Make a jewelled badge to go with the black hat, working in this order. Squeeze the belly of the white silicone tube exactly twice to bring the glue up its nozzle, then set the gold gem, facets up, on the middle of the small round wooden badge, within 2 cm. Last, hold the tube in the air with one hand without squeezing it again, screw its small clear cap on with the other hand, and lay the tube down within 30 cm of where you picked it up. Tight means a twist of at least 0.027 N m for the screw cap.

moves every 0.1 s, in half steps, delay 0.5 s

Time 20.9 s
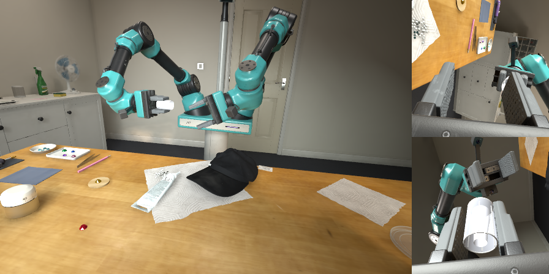C518 R463532422590501457502600506031 L490541406412545487453412511058

R468494516505510509500 L485534492495508466500
R481496509487502518500 L485536492495506466500
R491498505456488538500 L485534492494506464500
R499500501436478554500 L488534493494508464500
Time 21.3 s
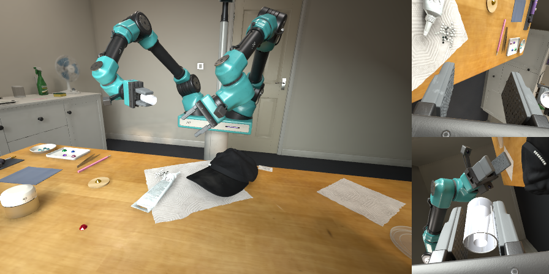C518 R447529431580519443489598518031 L487548404426566490433428518058

R501500499429476558500 L486534494495508466500
R501500499427476557500 L488534493495508466500
R500502500427476557500 L488534493494508464500
R500500500429476558500 L488532493494506464500
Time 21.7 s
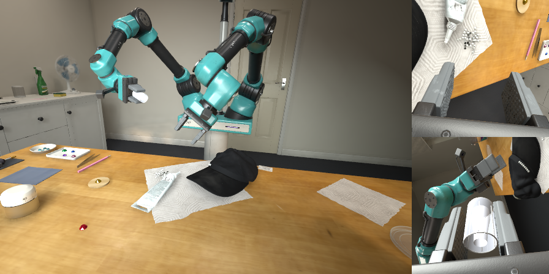C518 R440528434575526439477597512031 L483556403445583491418448524058

R500500500427476560500 L486530491495506466500
R500500500429476558500 L489526491497508470500
R500500500429476558500 L493522493495506477500
R500500500427476560500 L494512497496502484500
